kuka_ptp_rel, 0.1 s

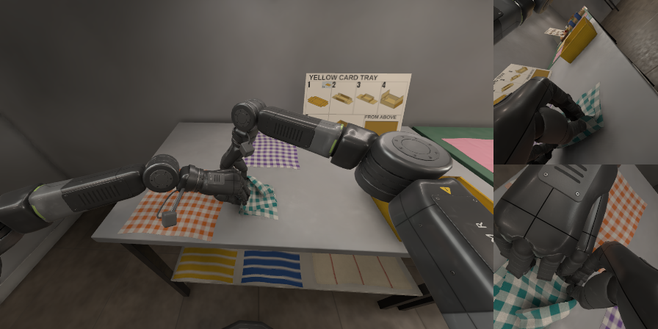R joints 104 6 -90 67 102 -80 -33, 533 43 879, 3 -37 -93, -5 93 -37, 0, tips 15 43 124, 22 52 126, 7 53 126, -13 47 122, -28 49 109. L joints 89 53 -84 118 101 -33 -33, 452 41 879, 22 -35 -91, -5 93 -37, 0, tips 16 -40 125, 21 -54 126, 8 -51 127, -13 -47 122, -28 -49 109. Torso joints 184. Base. Head 3 32. Camera 165 6 1274, 75 4 -66, 5 -100 -1

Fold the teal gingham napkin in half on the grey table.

R: PTP_REL {A1 0.05, A2 0.17, A3 0.04, A4 0.12, A5 0.03, A6 -0.07, A7 -0.03}
